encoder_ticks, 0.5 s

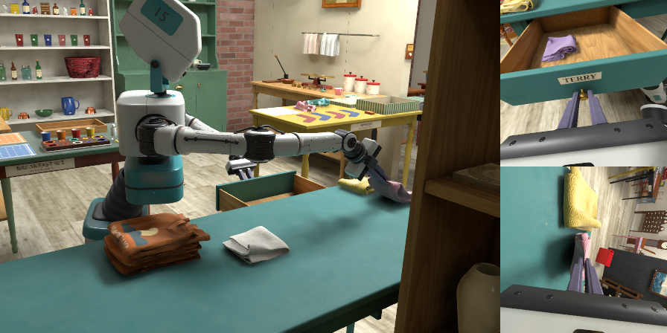R joints 91 29 -96 53 -86 35 -88, 800 -196 865, 72 31 -62, 58 22 78, 6. L joints 40 74 -68 101 -54 37 -75, 447 242 675, 29 -71 -64, -92 -39 1, 21. Torso joints 214. Base. Camera 72 -1564 1350, 18 94 -29, 98 -19 2
3087,2380,956,2646,1067,2443,1048,6,2502,2896,1275,3198,1431,2471,1193,21,214,0,0,2048

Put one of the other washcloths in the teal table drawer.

3220,2459,916,2804,1063,2565,1147,4,2501,2894,1275,3195,1431,2468,1192,0,215,0,0,2048
